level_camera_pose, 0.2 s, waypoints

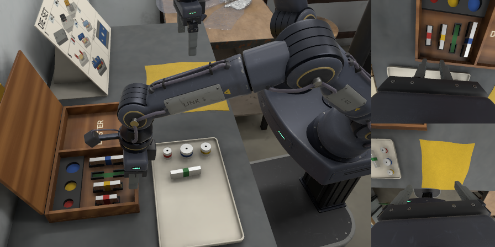R 6 503 814, 0 100 0, -25 0 97, 110. L -120 652 457, -14 99 -3, -16 0 99, 32. Base. Camera 725, 0 72 70, 100 -1 0
R501626453500600500475500597110 L470663364486599497484500599032 B500500500

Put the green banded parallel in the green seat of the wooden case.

L483663370486599498481500598032
